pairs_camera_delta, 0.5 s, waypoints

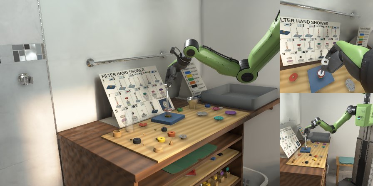R 141 -47 1261, -32 94 14, -16 -20 97, 14, tips 16 27 124, 16 68 126, 7 45 63, -10 43 56. Base. Camera 427, -6 -98 -21

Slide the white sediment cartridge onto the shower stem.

position x=+0 y=+59 z=+11 rotation rx=-0.2 ry=-4.5 rz=-1.1 grip=-14 thumb thumb_x=+1 thumb_y=+13 thumb_z=-4 index index_x=+2 index_y=-14 index_z=-3 middle middle_x=+0 middle_y=+0 middle_z=+0 ring ring_x=+0 ring_y=+0 ring_z=+0 | base forward=+0 left=+0 turn_left=+0.0
